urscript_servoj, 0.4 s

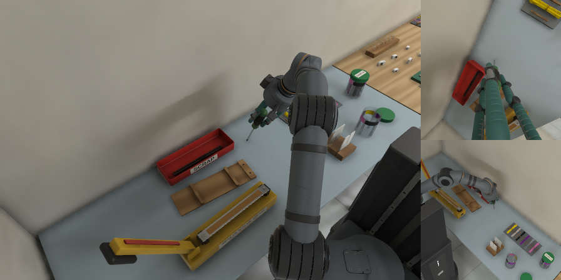R joints 42 96 45 64 6 71 -61, -131 -540 149, 10 -42 -90, -94 25 -22, 38. Torso joints 704. Base. Camera 452 -4 924, -38 -54 -75, -80 60 -4
servoj([0.7249, 1.6712, 0.7845, 1.1245, 0.1081, 1.2310, -1.0564])
rq_move(180)
set_torso([0.704])
set_base([0.000, 0.000, 0.0000])

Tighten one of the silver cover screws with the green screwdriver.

servoj([0.8523, 1.4600, 0.7943, 1.0475, -0.1230, 1.3572, -0.9143])
rq_move(216)
